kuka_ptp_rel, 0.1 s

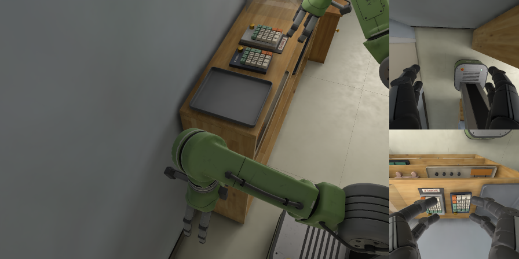R joints 35 -37 66 102 125 155 -5, 377 -349 146, 31 0 -95, -1 100 0, 59, tips 18 -37 138, 18 37 138, -18 37 138, -18 -37 138. L joints 7 -31 71 74 118 150 -159, 419 242 63, 0 0 -100, 0 -100 0, 126, tips 18 74 147, 18 -74 147, -18 -74 147, -18 74 147. Torso joints 760. Base. Camera 284 452 749, 31 -48 -82, -90 -43 -9

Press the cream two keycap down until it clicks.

END
